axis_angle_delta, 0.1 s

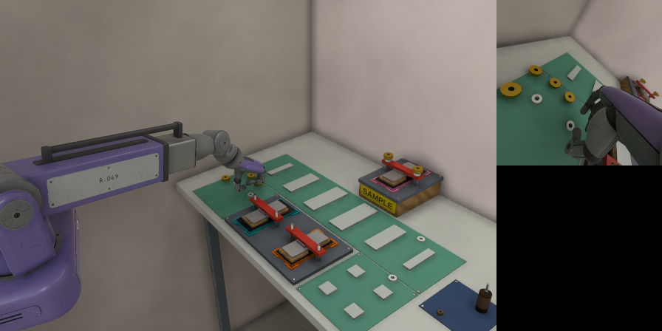R 629 298 29, -1 0 -100, 97 23 -1, 12, tips 17 26 104, 18 70 105, 7 36 87, -9 31 78, -18 32 70. Base. Camera 287 -789 766, 26 83 -50, 94 -34 -7

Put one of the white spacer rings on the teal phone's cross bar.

position: 0.0 0.0 -0.3; rotation: 0.66 -0.74 0.08 0.2; gripper: 1.3; thumb: 0.0 0.0 0.0; index: 0.0 0.0 -0.1; middle: 0.0 0.0 0.0; ring: 0.0 0.0 -0.1; little: 0.0 0.0 0.0
